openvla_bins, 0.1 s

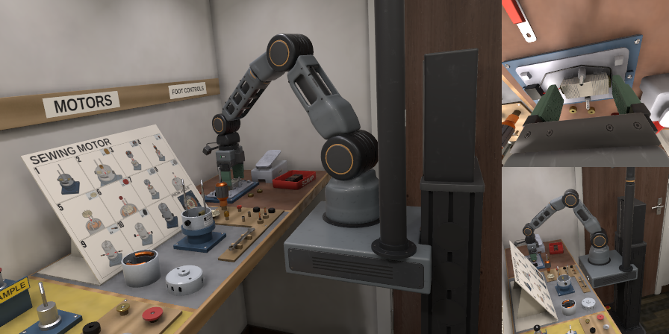R -63 39 1294, 10 97 23, 42 -25 87, 81. Base. Camera 1230, -10 -97 -23

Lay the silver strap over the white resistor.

127 121 126 128 128 128 112 128 128 128
